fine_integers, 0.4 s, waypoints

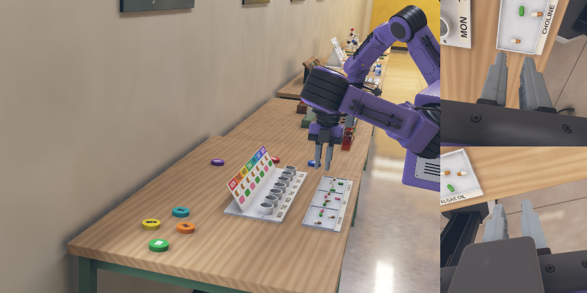R 439 -409 190, 0 0 -100, 14 -99 1, 20. L 365 103 169, 0 1 -100, -98 -19 0, 19. Base. Camera -116 1664 660, 45 -85 -27, -87 -48 6
43894,-40945,18951,31284,2277,30,2005,36475,10346,16945,-24123,19994,84,1900,0,0,0

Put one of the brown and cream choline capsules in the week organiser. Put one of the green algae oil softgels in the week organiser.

43096,-35238,13098,31218,3466,8,2005,37025,3621,11785,-30562,7232,-59,1899,0,0,0
